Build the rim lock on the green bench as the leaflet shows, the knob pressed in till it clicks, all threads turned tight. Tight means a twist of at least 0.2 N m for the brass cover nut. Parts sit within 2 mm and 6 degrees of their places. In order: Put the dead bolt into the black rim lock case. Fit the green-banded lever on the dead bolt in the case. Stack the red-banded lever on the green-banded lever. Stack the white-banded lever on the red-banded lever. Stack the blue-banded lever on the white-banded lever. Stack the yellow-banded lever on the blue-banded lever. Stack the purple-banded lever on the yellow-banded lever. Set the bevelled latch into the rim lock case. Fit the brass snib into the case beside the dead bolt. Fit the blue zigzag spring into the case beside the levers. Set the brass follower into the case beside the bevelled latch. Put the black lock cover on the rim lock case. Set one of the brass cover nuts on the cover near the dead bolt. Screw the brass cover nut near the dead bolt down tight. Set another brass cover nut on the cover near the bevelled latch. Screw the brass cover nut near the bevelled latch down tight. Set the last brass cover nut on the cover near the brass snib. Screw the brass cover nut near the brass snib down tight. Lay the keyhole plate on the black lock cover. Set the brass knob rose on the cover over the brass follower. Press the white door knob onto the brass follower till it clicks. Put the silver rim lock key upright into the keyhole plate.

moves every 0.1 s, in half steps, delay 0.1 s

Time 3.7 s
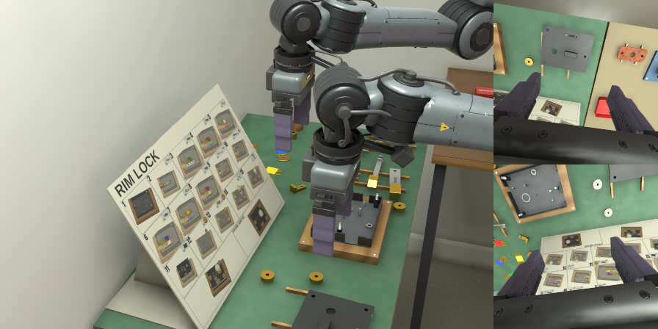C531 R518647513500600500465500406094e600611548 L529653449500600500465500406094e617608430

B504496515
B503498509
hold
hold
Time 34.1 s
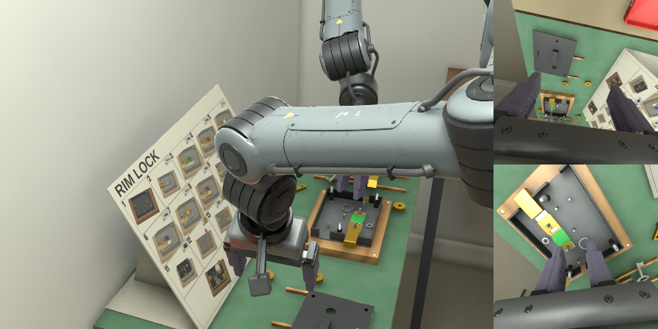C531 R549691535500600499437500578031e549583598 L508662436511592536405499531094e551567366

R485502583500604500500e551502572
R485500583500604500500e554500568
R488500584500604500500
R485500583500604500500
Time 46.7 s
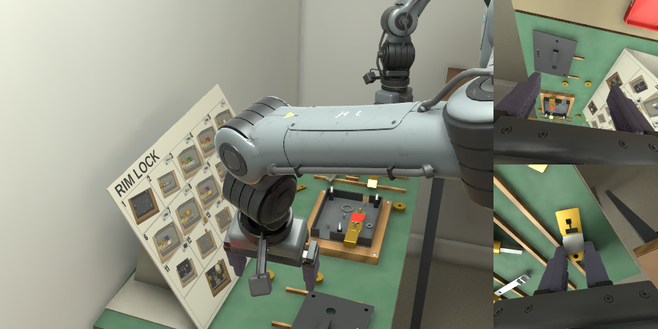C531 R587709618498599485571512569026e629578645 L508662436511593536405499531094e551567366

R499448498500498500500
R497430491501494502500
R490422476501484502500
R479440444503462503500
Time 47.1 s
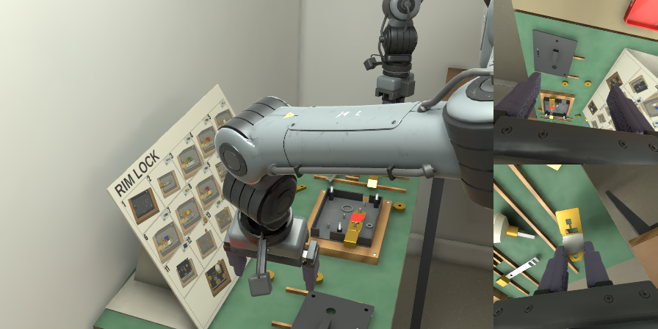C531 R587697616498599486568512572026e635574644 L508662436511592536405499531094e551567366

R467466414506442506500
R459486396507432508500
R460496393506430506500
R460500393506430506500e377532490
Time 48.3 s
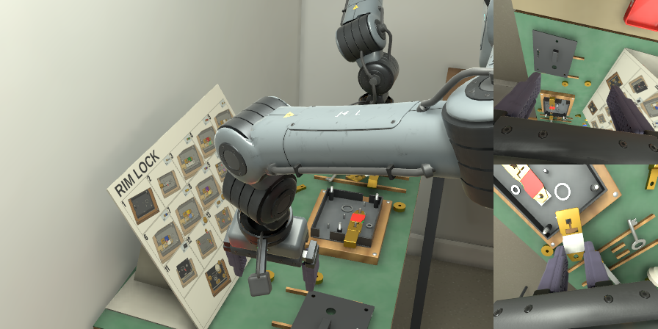C531 R561690549500600498427501569026e568589621 L508662436511593536405499531094e551567366

R464502404504436501500
R475518430504456501500
R487534462502476499500
R496538487500488500500
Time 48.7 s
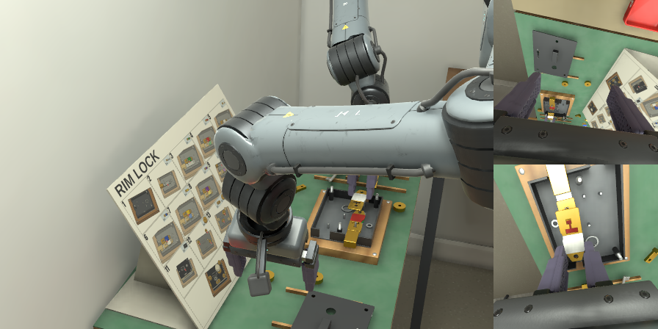C531 R555693531500600501406499534026e552592598 L508662436511593536405499531094e551567366

R499532498
R500518500
hold
hold
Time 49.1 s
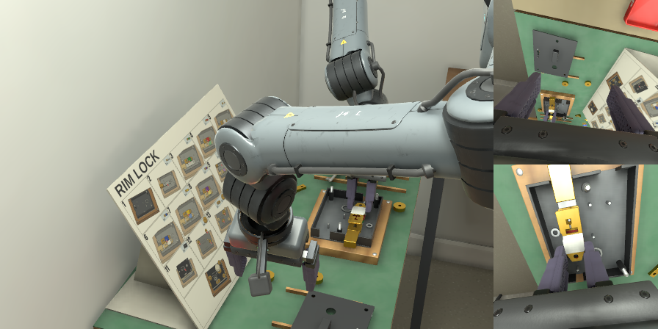C531 R555699530500600501405499531026e552596595 L508662436511593536405499531094e551567366

R500500500
hold
R500504500
R501506502
R500506500
R500506500
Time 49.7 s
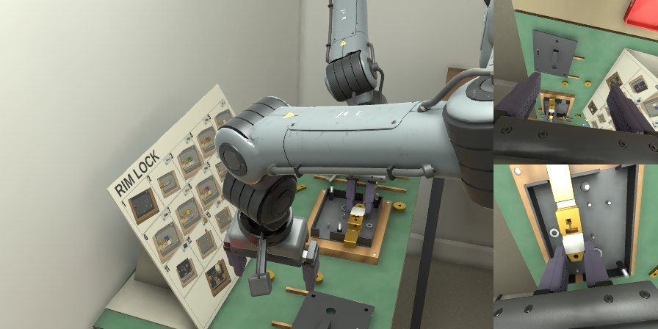C531 R554699530500600501405499531026e552596595 L508662436511593536405499531094e551567366

hold
R500504500
R500506500
R500510500
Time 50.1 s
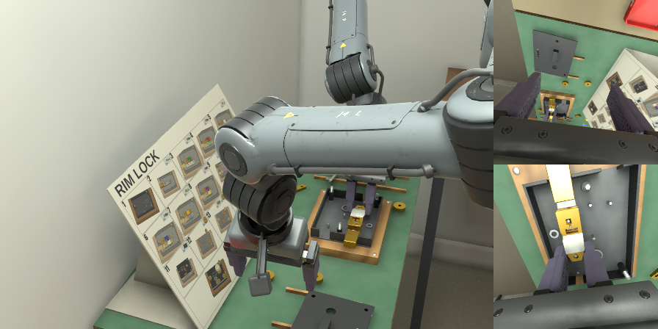C531 R554700530500600501405499531026e552597595 L508662436511593536405499531094e551567366

R500510500
R500508500
R500504500
hold
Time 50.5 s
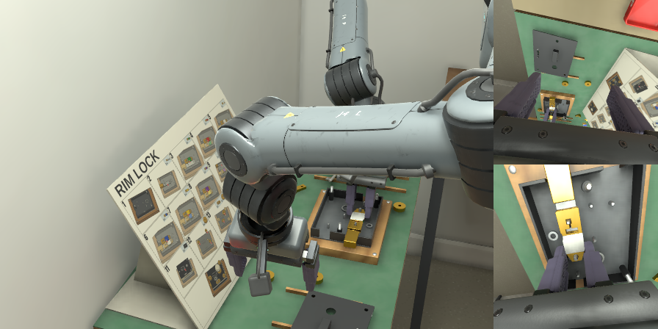C531 R555703530500600501405499531026e553598595 L508662436511593536405499531094e551567366

hold
R500500500500500500510
R500500500500500500505
hold
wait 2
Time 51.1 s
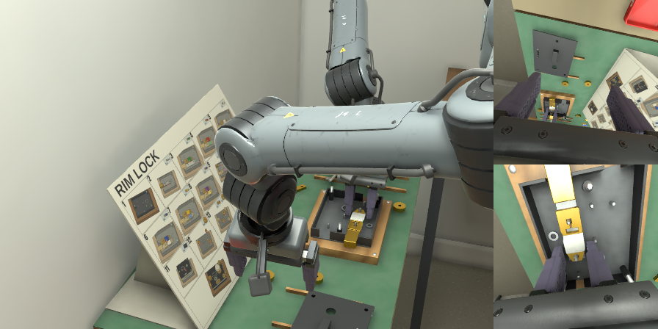C531 R555703530500600501405500531035e553598595 L508662436511593536405499531094e551567366

hold
R500486500
R500460500
R491448518500518500514
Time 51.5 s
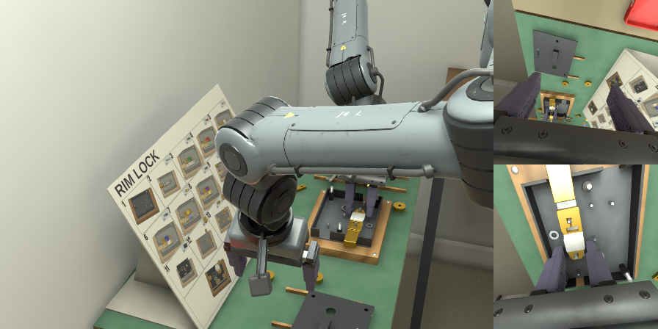C531 R555700530500600501405499531031e553597595 L508662436511593536405499531094e551567366

R476456548500552500500
R464470575500580500500
R457488592500598500500
R451498600498608501500e555488577
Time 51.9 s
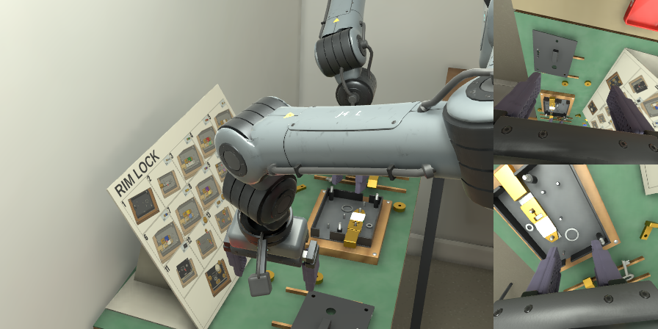C531 R549692542500600501428499570045e556592605 L508662436511592536405499531094e551567366

R452500602499610503500e554486566
R452500602501608502500e552492556
R451502600500608500500
R452502602500610500500
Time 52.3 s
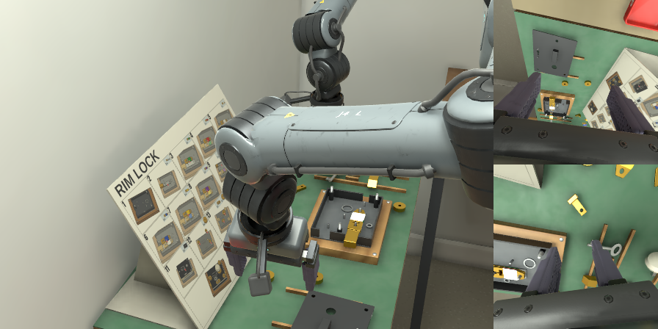C531 R538692565500600501505499600045e568589621 L508662436511593536405499531094e551567366

R452500602500610500500
R452500602500608500500
R450500603501608502500
R456508595501602502500e513502508
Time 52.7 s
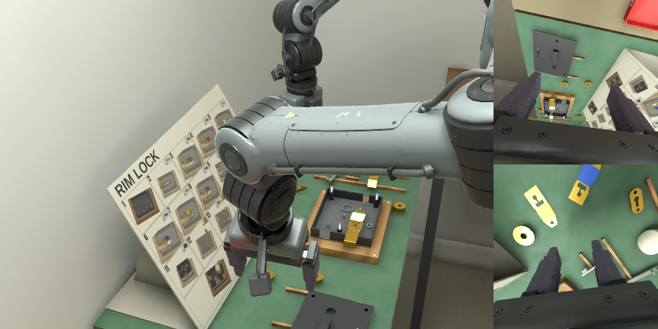C531 R526692588501600500579500562045e577590628 L508662436511593536405499531094e551567366

R461522580500588500500
R472534556500560500500
R489540523501526502500
R499530503
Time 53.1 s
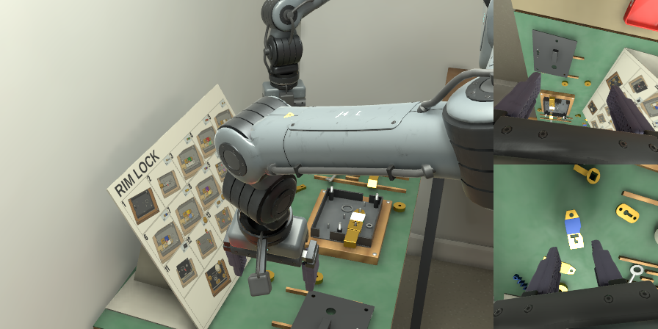C531 R519697604500600500600500509045e579592628 L508662436511593536405499531094e551567366

R501514497
hold
hold
hold
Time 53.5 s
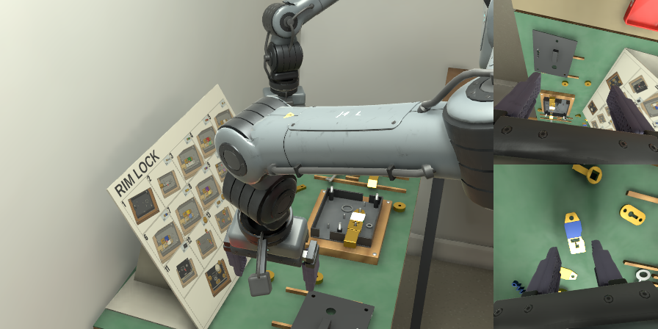C531 R519700604500600500600500509045e579594627 L508662436511593536405499531094e551567366

R500516500500500500496
R499532498
R501538496
R499534498
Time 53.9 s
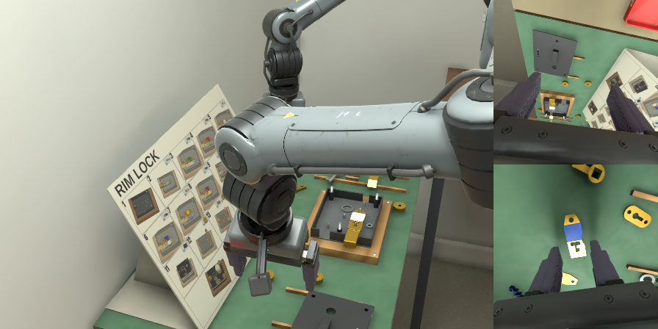C531 R519705603500600500600500509041e578596626 L508662436511593536405499531094e551567366

R500528500
R500524500
R500514500
hold
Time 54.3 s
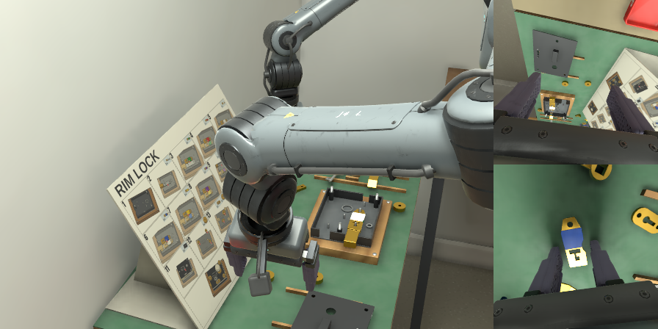C531 R519711603500600500600500509041e577599623 L508662436511593536405499531094e551567366

R500500500500500500460
hold
hold
hold
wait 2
